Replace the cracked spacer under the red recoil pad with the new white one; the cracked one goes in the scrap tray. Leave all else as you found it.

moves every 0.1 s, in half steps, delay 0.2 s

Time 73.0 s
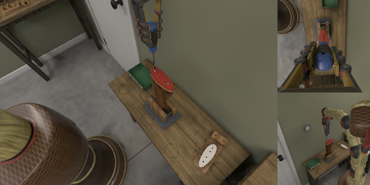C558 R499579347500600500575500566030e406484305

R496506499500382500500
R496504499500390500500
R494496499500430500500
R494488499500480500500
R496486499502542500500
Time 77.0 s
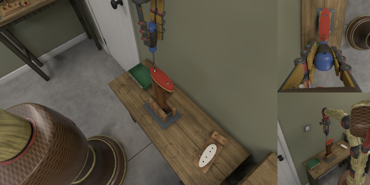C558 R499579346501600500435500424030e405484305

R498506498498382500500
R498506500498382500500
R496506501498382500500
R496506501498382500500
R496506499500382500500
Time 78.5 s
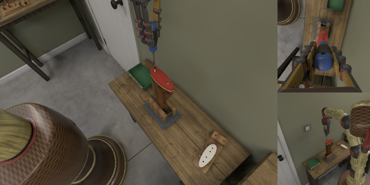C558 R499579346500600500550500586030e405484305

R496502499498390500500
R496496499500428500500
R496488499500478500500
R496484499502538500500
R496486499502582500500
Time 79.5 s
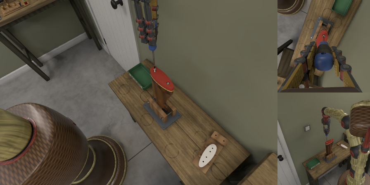C558 R499577346500600500563500578030e405484305

R498496498502600500500
R498500498500564500500
R496504501
R496510501500504500500
R496510499
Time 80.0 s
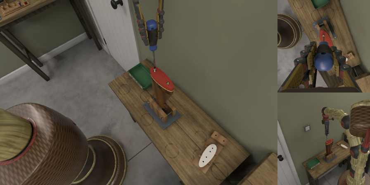C558 R500578346500600500598500522030e405484305

R496506499
hold
hold
R498506498500456502500
R496506499500412500500
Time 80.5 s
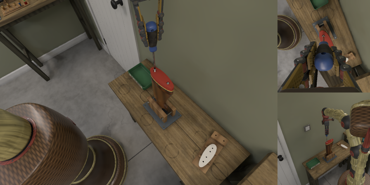C558 R499579347501600500598499521030e405484305

R496506499498394500500
R494506499498392500500
R496506499498392500500
R495504497500392500500
R495504497500390500500
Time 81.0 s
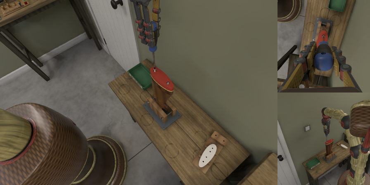C558 R499579347500600500545500589030e406485305

R495504497500398500500
R496498499500436498500
R496492499500474500500
R496486499500494500500
R496482499500506500500
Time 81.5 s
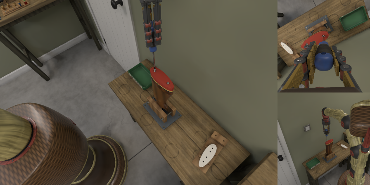C558 R499579346499600500479500598030e405484305

R496484499500548500500
R496488499500592500500
R498492500500612500500
R500496498502616500500
R501498496502616500500
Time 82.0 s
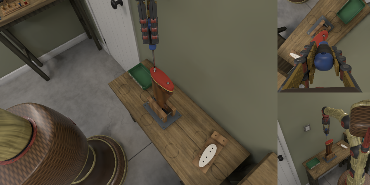C558 R499576346500600500523500597030e405484305

R502496491500616500500
R506494489500616500500
R507496486500616500500
R509498484502616500500
R509496482502616500500
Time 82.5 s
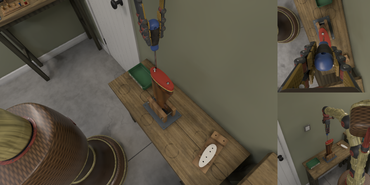C558 R501576344500600500599500517030e406484304

R510496480502618500500
R512496477500618500500
R512496477500616502500
R512496477502616500500
R512496477502616500500
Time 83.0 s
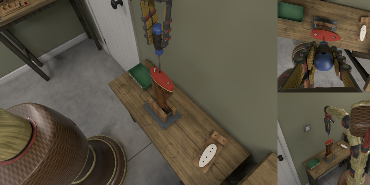C558 R505577339500600500569500428030e407485303

R510496478500616500500
R510498480500616500500
R509500482500618500500
R507502482502618500500
R507502484502616500500
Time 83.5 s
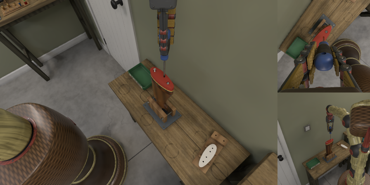C558 R509577333500600499460499408030e410486302

R504502487502616500500
R502502491500616500500
R499502496500616500500
R498502498500618500500
R496502499502618498500
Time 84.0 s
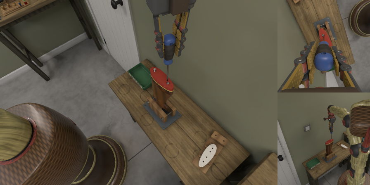C558 R511579330499600500402499480030e412486301

R496500499502616500500
R496498499502616500500
R496498501500610500500
R496498501500570500500
hold
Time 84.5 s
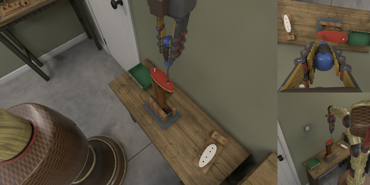C558 R511580330500600500443500582030e412487301

R496496499500504500500
hold
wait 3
R498500500
R498506500
R496512499
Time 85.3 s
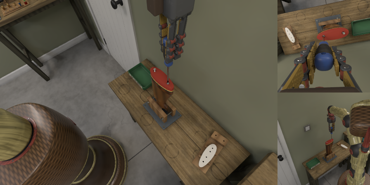C558 R510580330500600500453500588030e412487301

R496512499
R496508499
hold
hold
R498506498500454500500
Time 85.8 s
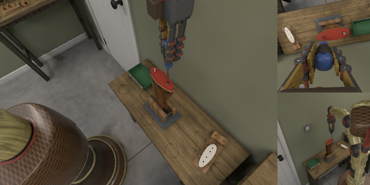C558 R510582330500600500453500588030e412487301

R498508498500406500500
R496508499500386500500
R496508499500386498500
R496508499500384498500
R498508498498384500500
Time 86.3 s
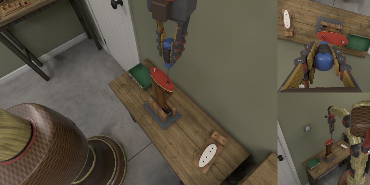C558 R511582330500600500410500543030e413487301

R498508500498384500500
R498508498498384500500
R496508499500384500500
R496508499500384500500
R496508499498384500500
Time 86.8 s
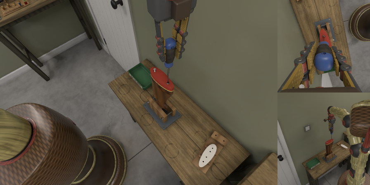C558 R511582330500600500418500443030e413487301

R496508501498384500500
R496508501498384500500
R496508501498384500500
R496508499498384500500
R496508499500384500500
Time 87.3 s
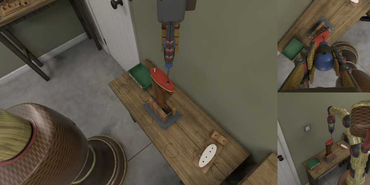C558 R511582330500600500498500400030e413487301

R496508499498384500500
R496508501498384500500
R496508501498384500500
R496508501498384498500
R494508499500384498500
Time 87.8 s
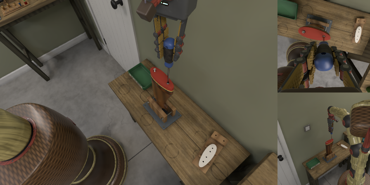C558 R511582331500600500591500458030e413488301

R494508499500384498500
R496508499500384500500
R496508501498384500500
R496508499498384498500
R494508499500384498500
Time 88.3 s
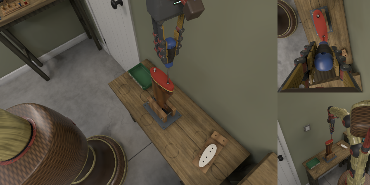C558 R511581331500600500581500558030e413487301

R495508497500384498500
R496506499500392500500
R496498499500430500500
R496490499500480500500
R496486499500542500500
